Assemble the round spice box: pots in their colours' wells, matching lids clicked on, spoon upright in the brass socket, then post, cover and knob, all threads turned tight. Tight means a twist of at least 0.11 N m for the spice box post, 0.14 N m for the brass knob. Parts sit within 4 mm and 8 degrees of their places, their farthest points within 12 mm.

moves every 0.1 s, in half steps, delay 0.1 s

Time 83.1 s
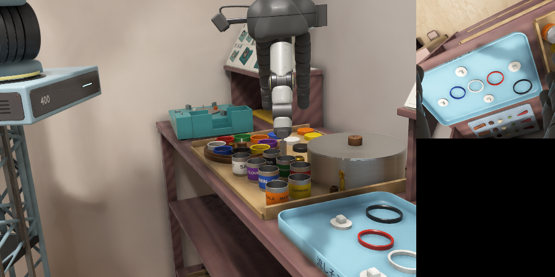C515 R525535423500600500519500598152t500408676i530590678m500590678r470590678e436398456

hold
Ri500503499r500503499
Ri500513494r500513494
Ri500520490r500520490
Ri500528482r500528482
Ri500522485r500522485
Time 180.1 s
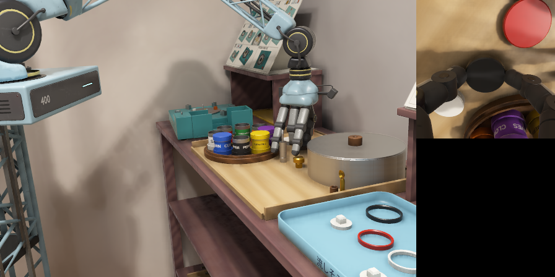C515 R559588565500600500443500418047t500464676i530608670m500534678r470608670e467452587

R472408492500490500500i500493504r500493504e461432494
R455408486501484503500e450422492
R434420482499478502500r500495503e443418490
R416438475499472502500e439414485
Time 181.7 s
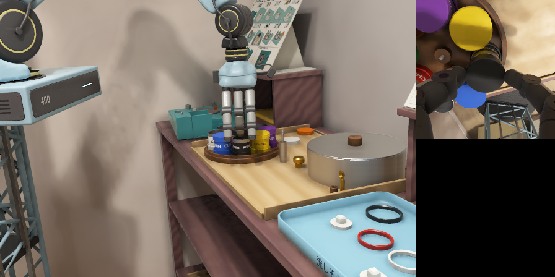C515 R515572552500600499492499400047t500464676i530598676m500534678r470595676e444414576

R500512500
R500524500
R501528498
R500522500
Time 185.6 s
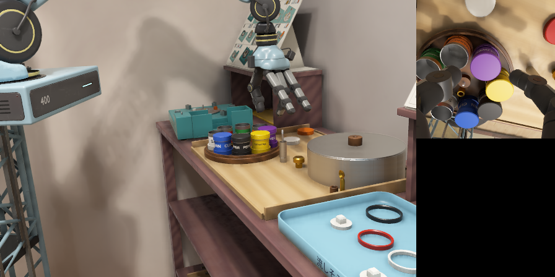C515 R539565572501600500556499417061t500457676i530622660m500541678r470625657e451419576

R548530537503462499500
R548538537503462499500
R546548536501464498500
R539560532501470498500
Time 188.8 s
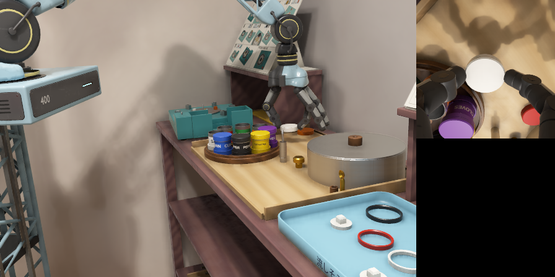C515 R553579585501600501591499460047t500463675i530602673m500534677r470604672e465434576

R477462495499460502500i500498501r500495502
R477470495499460502500
R477476495500460500500i500499500
R477478495500460500500r500497501e486472484
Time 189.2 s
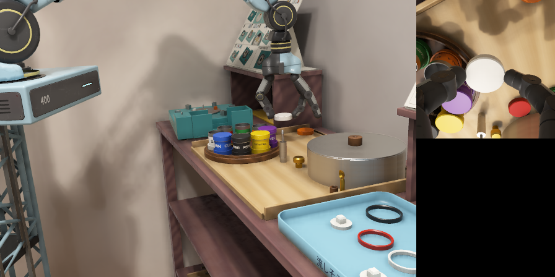C515 R549571584501600500599499483047t500463675i530598675m500534677r470598675e462425571

R477480495499460502500
R477482495499460502500i500497501
R478484493500462500500
R478484493500462500500
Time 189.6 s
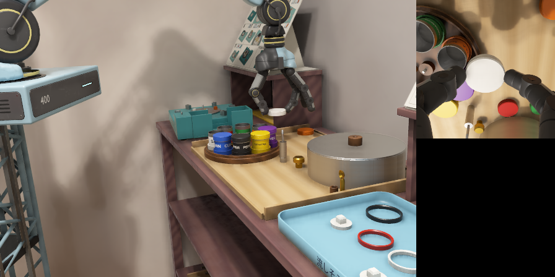C515 R544567583501600500599499515047t500463675i530597675m500534677r470595676e459419567

R477488495500460500500
R477490495499460502500
R477490492499462502500
R477488495500462500500
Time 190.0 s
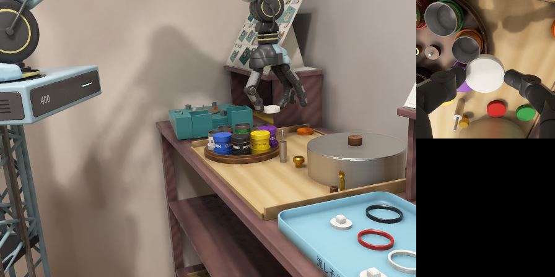C515 R539564582501600500591499542047t500463675i530595676m500534677r470595676e458414562

R477490495500460500500
R477492495502460501500
R477494495502460501500
R477494495500462500500
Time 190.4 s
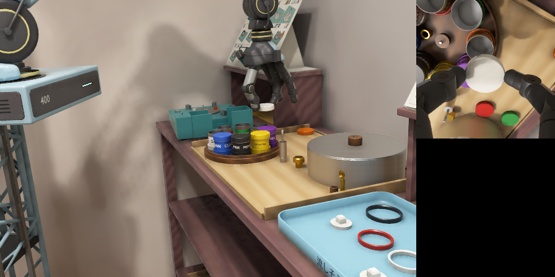C515 R535562581501600501575499566047t500463675i530595676m500534677r470595676e457410557

R477494495500462500500
R477494495500460500500
R477496492499460502500e492488483
R477496495499460502500e492488486
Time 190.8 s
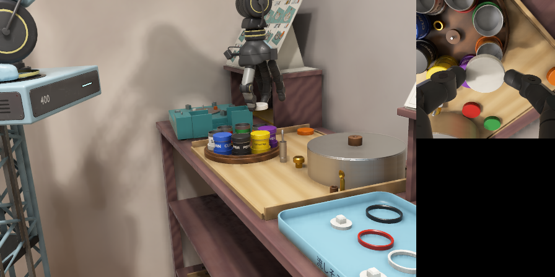C515 R530561580501600501554499584047t500463675i530595676m500534677r470595676e456407552

R477496495500462500500e493488484
R478496493500462500500
R477498492500460500500
R477498495500460500500
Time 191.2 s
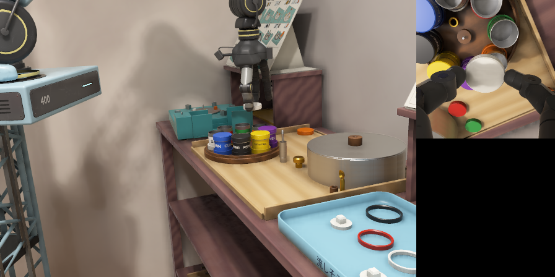C515 R525561579500600501528499596047t500463675i530595676m500534677r470595676e454405548

R477500495500460500500
R477500495502462501500
R477500495500462500500
R477500495500460500500
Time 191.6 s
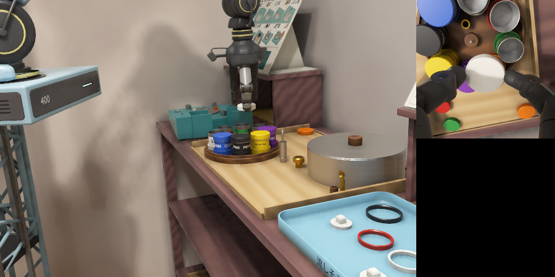C515 R521560578500600501500499600047t500463675i530595676m500534677r470595676e454402544

R477500495500460500500
R478502493500460500500
R477502495500460500500
R475502494499462502500
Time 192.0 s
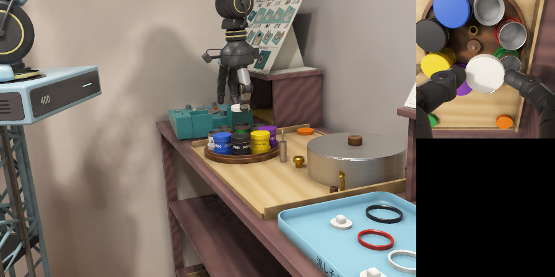C515 R516561577500600501471499596047t500463675i530595676m500534677r470595676e453401540

R477502495501462503500
R478504493502460501500
R478506493500460500500e498494489
R477506495500462500500
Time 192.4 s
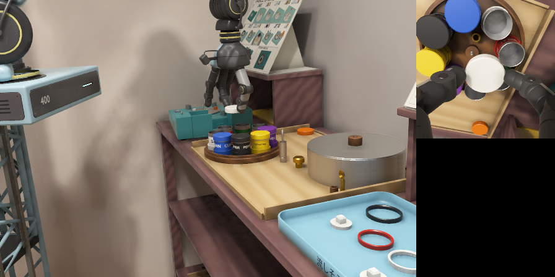C515 R511561576499600501446499584047t500463675i530595676m500534677r470595676e454400536

R476506497500462500500
R478506493500460500500
R477506495500460500500
R476510497500460500500
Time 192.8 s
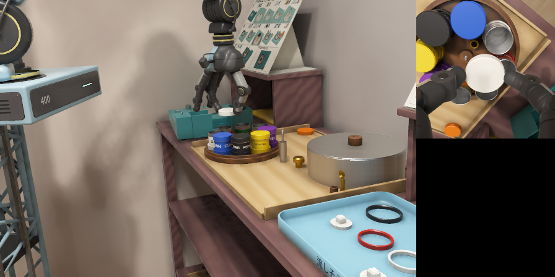C515 R507563575500600501424499566047t500463675i530595676m500534677r470595676e454399534

R477512495500460500500
R478514493500460500500
R477516492500462500500
R477520495502464501500
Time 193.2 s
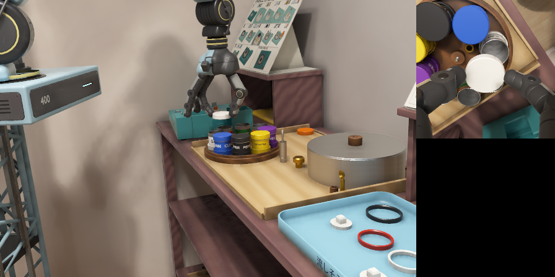C515 R502565574500600500409500541047t500463675i530595676m500534677r470595676e455399531

R481522497502468501500
R486524496500476500500
R491524499500486500500
R496514500
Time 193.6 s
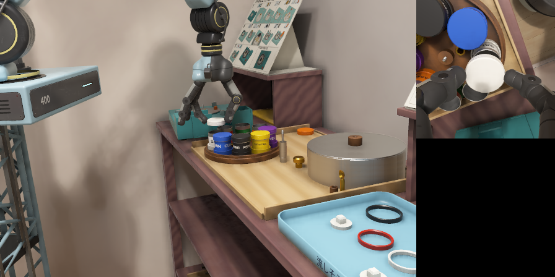C515 R498569573499600501402499520047t500463675i530595676m500534677r470595676e457401530

hold
hold
hold
R502514501
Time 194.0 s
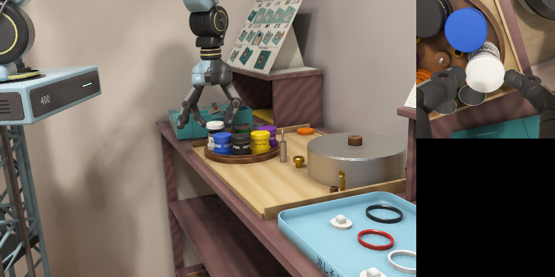C515 R498571573499600501402499517047t500463675i530595676m500534677r470595676e459402530

R502526501
R500530500498498499500
R500522500
R498514499
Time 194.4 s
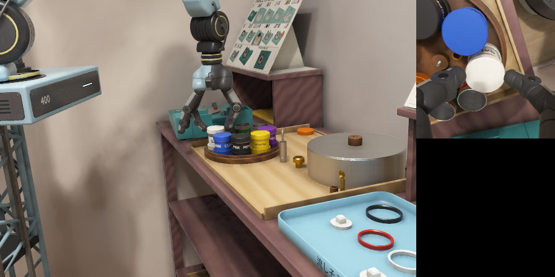C515 R498576573499600500401499517047t500463675i530595676m500534677r470595676e461404532

R501510498
R500508500
hold
hold
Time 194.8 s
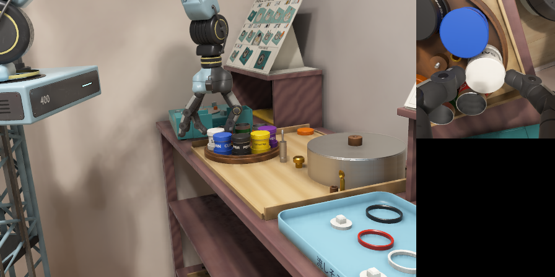C515 R498577573500600500401500517047t500463675i530595676m500534677r470595676e462405534

R498512499t500513497i500501500m500481495r500501500
R498516499t500521494i500502499m500470490r500502499
R500518500t500523494i500501499m500467489e508510510
R500520500m500466489r500499500e510512511
R498524499t500522494i500499500e511514512
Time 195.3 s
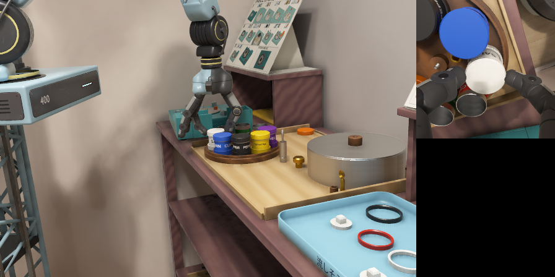C515 R498578573500600500401500517046t500464675i530596676m500534677r470596676e462406534

R498526499e514516511
R498526499e514516509
Re514514509
hold
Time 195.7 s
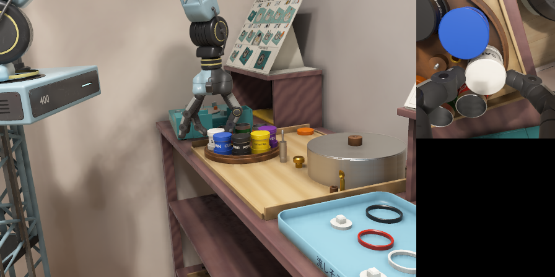C515 R498578573500600500401500516046t500464675i530595676m500533676r470595676e462406535

hold
R498510499t500517496m500474493
R498498499t500506499m500491499
R498498499t500499500m500500501
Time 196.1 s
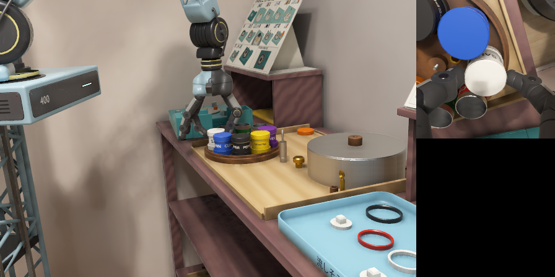C515 R498579573500600500401500516046t500464675i530595676m500533677r470595676e462406535

Rm500501500
hold
Rt500500499m500500499
R498498499t500498500i500502499m500502500r500502499
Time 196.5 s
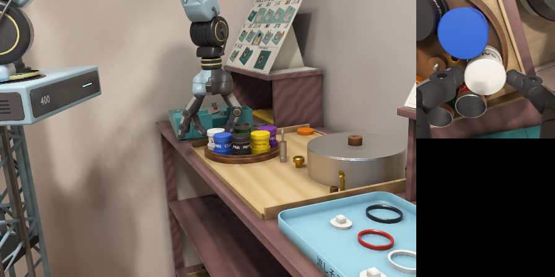C515 R498578573500600500401500516050t500462675i530595676m500535677r470595676e462406534

R500488500m500502500
R503474502t500498500m500502500
R520462510502500501500t500499500
R540456518503500499500i500513493r500513493
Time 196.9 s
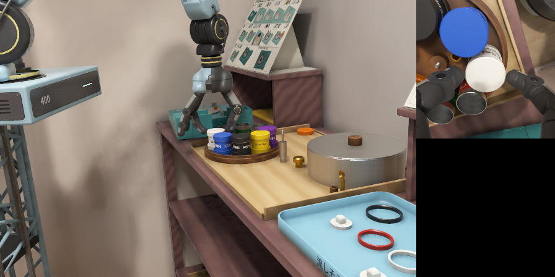C515 R498576573500600500401500517054t500460675i530597675m500537677r470596675e461404533

R570464532503498499500t500500501i500516491m500501501r500516491
R587476543503496499500t500499501i500521487r500521487e527522495
R597490549504496500500i500516489m500501501r500517489e541536502
R598498550506498499500i500512491r500513491
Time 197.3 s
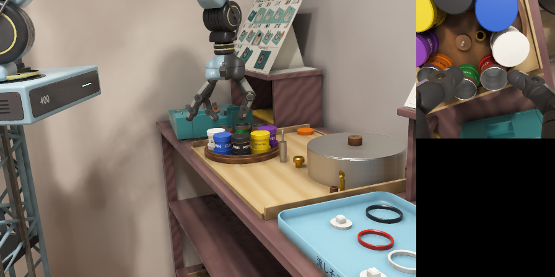C515 R510568579500600502401500515056t500459675i530612667m500539678r470611667e463405530

R599504549506498499500
R598510550504496498500i500504497r500503497
R600514551504496498500
R598516550505496496500i500501499
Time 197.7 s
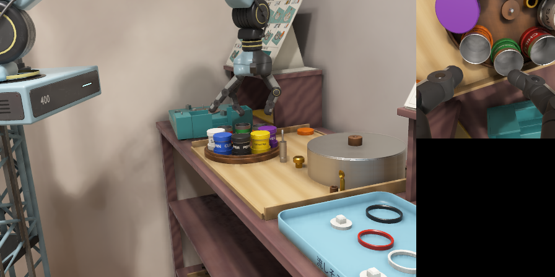C515 R530569589499600505401499513057t500459676i530624658m500539678r470623658e473415531

R598520547507498497500r500504497
R595524548507498497500
R595530548506496499500i500503497r500503497
R592536549504496498500i500503497
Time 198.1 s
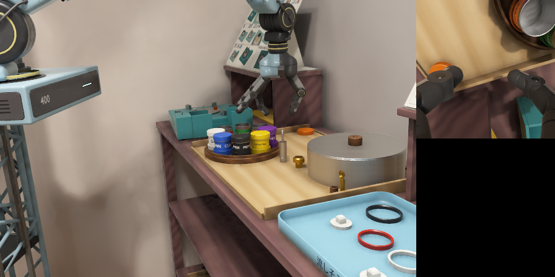C515 R550573600500600508401499511057t500459676i530621660m500539678r470624658e484430534

R583546541504498498500
R567550535504498498500e530582531
R545544522
R521532511i500503497
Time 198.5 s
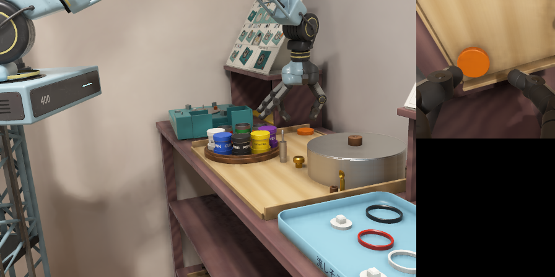C515 R567581608499599510400498509057t500459676i530620661m500539678r470625657e493449540

R507516504
R500506500502500497500
Ri500503497
hold
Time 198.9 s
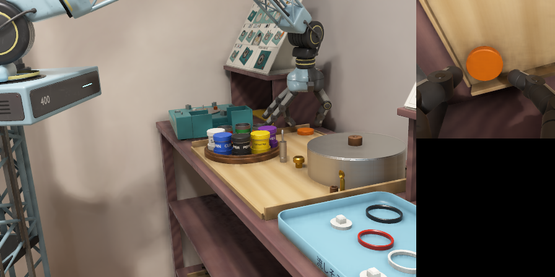C515 R570586610500599511400499508057t500459676i530619662m500539678r470625657e495454541

Ri500503497
Ri500507494
R498506499
R494516498
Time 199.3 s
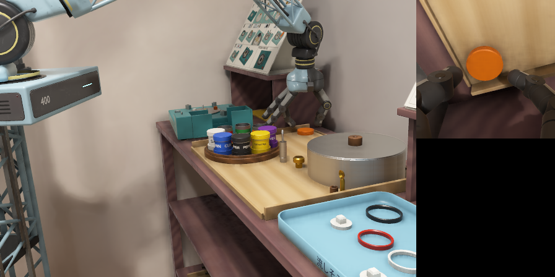C515 R570586610501599511400500508057t500459676i530619662m500539678r470625657e494453541

R491522499
R494516501
R497506501
R496502500
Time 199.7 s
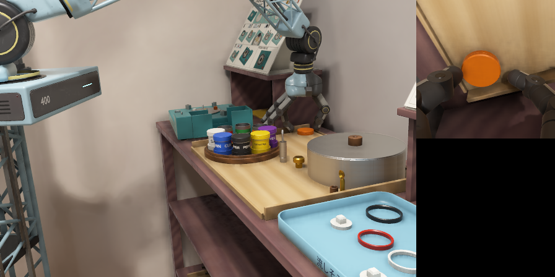C515 R569589610501599511400500508057t500459676i530625657m500539678r470625657e495455542

R490500501
R483498501
R480500502
R481500500
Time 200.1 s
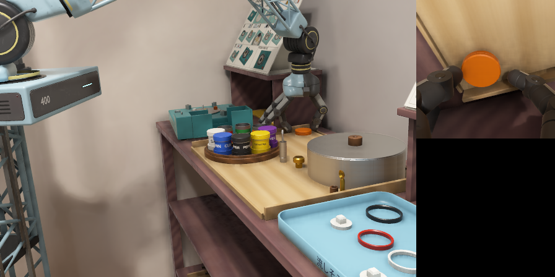C515 R567589610501599511400500508057t500458676i530625657m500539678r470625657e494453542

R486500500
hold
hold
hold
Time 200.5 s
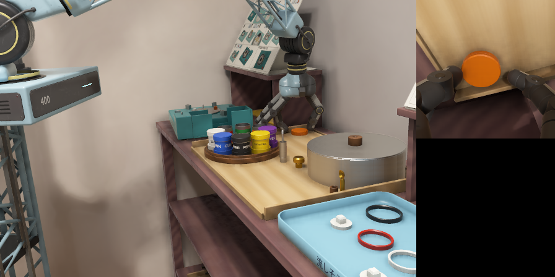C515 R564589610501599511400500508057t500458676i530625657m500539678r470625657e493452542

hold
R506498499
R508498498
hold
R501502498
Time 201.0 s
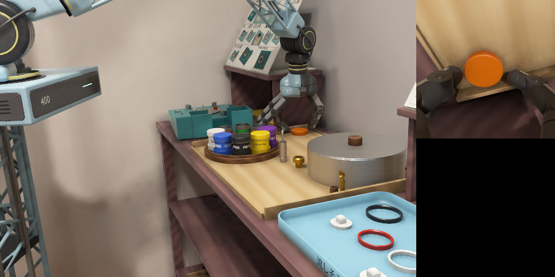C515 R565589610501599511400500508057t500458676i530625657m500539678r470625657e494452541

R500506500
R500510500t500502500m500498500
R500510500t500505500m500495500
R498508499498500499500t500509500
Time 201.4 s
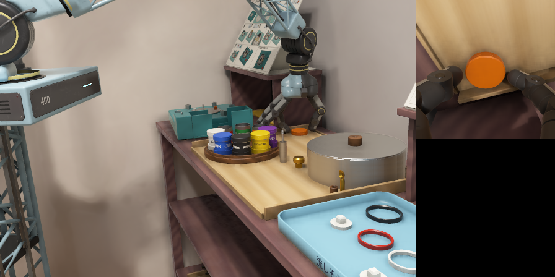C515 R566590610501599511400500508057t500459676i530625657m500539678r470625657e494453542

Rt500505500m500495500
Rt500501500m500499500
Rt500503499i500499501m500494499r500498502
Rt500507498i500495504m500487497r500493506
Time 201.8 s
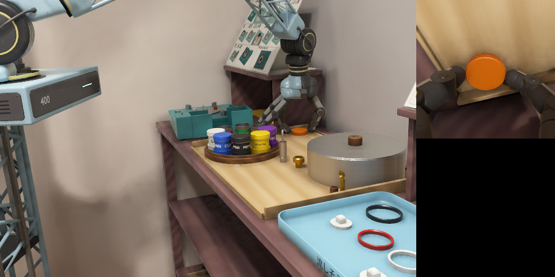C515 R566591610501599511400500508050t500462676i530625657m500536678r470625657e494453542

Rt500511497i500491507m500483495
Ri500492507m500484496r500492506
R498502499t500512497i500492506m500484496r500492506
R498490496501502503500i500492506r500492506
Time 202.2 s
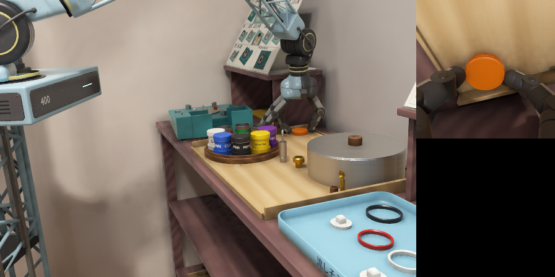C515 R566591610501599511400501508048t500463676i530617663m500534677r470618662e494453542

R495476492501506503500i500492506r500492505
R487456480500514500500t500511498i500492505r500492505
R475444468500524500500i500493504r500492505
R467442458500534500500i500497502r500492505
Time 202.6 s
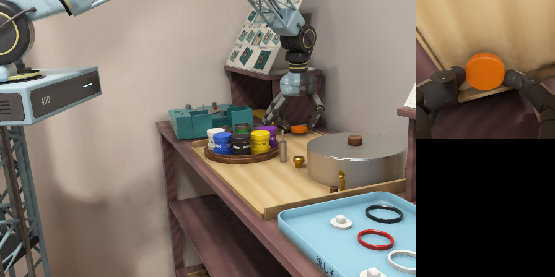C515 R564587609501599511401500513047t500463675i530609669m500534677r470608669e493449541

R463452453500538500500i500495502r500492505
R462462455499540502500
R464468456499540502500
R468474461499538502500i500495502r500498501
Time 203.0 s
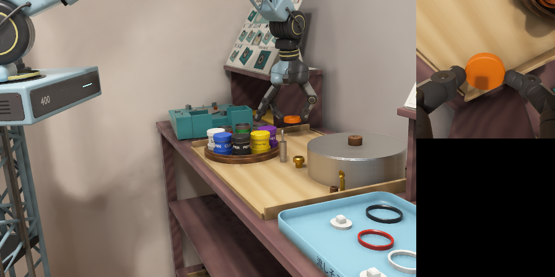C515 R557577600504599510407500538047t500463676i530602673m500534677r470600674e485433537

R468476461500538500500i500494503
R468478465499538502500
R469480466499540502500
R472482470499540502500
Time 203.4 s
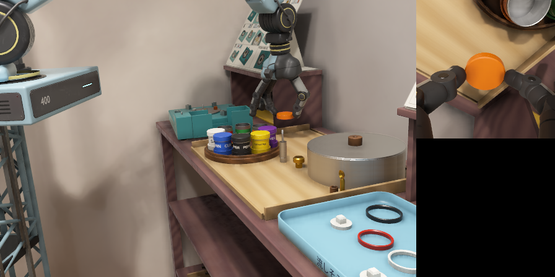C515 R551571592507599509421500562047t500463676i530596676m500534677r470598675e478423537

R472484473500538500500e465464518
R472484473500538500500
R474486477497538501500
R476488478497540501500
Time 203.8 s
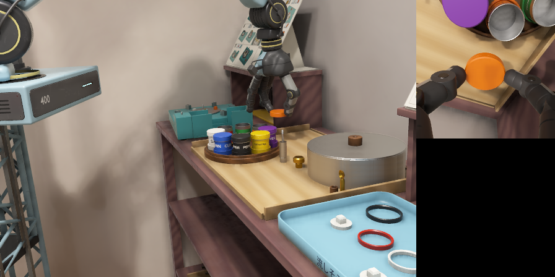C515 R545568586509599507442499581047t500463676i530595676m500534677r470598675e471416539

R476488482500540500500
R477490483500538500500
R478492486499538502500
R480494487499538502500
